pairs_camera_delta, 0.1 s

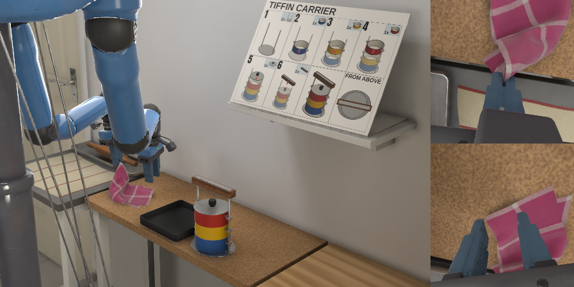R -212 108 2070, 1 90 43, -39 40 -83, 36. L -341 67 2148, 10 97 24, -71 23 -66, 2. Base. Camera 876, 0 -94 -34

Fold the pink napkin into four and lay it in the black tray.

R: position x=-13 y=+13 z=+39 rotation rx=+3.0 ry=-8.3 rz=-5.1 | L: position x=+0 y=+0 z=+0 rotation rx=-0.1 ry=+0.0 rz=+0.0 grip=-2 | base forward=+0 left=+0 turn_left=+0.0
